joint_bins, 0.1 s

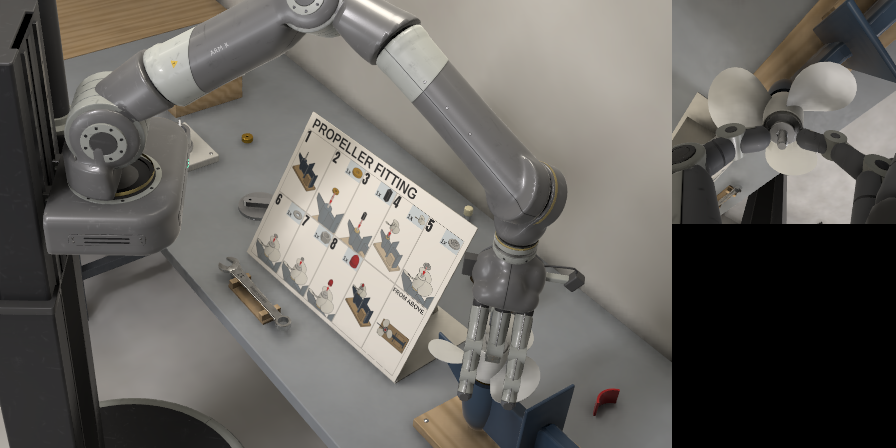R joints 0 49 -41 79 13 77 36, 643 -270 217, 0 3 -100, -25 -97 -3, 25, tips 0 -26 158, 30 123 158, 0 23 160, -30 124 157. Torso joints 823. Base. Camera 318 -1370 1308, 6 78 -62, 100 -3 5

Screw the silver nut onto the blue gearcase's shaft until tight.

128 127 128 128 127 129 128 42 128 128 128 128 128 128 128 128 128 128 128 128 128 128 128 128
